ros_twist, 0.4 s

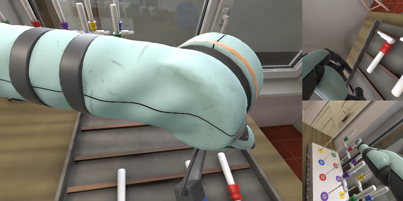R 625 19 295, 15 19 -97, 62 75 24, 25, tips 46 87 63, 22 121 81, 3 129 86. L 403 -165 125, 30 -1 -95, 10 99 2, 19, tips 14 -17 91, 14 -61 92, 5 -36 62. Base. Head -9 23. Camera 289 -15 376, 69 -14 -71, -14 -99 6

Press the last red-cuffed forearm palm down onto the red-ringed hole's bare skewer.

right_twist: {linear: {x: 0.000, y: -0.002, z: 0.000}, angular: {x: 0.00, y: 0.00, z: 0.00}}
right_gripper: {position: 0.025}
right_thumb: {thumb_x: 0.000, thumb_y: 0.000, thumb_z: 0.000}
right_index: {index_x: 0.000, index_y: 0.000, index_z: 0.000}
right_middle: {middle_x: 0.000, middle_y: 0.000, middle_z: 0.000}
left_twist: {linear: {x: -0.129, y: -0.128, z: -0.094}, angular: {x: 0.05, y: 0.61, z: -0.04}}
left_gripper: {position: 0.019}
left_thumb: {thumb_x: 0.000, thumb_y: 0.000, thumb_z: 0.000}
left_index: {index_x: 0.000, index_y: 0.000, index_z: 0.000}
left_middle: {middle_x: 0.000, middle_y: 0.000, middle_z: 0.002}
cmd_vel: {linear: {x: 0.000, y: 0.000}, angular: {z: 0.000}}
head: {pan: 0.00, tilt: 0.00}
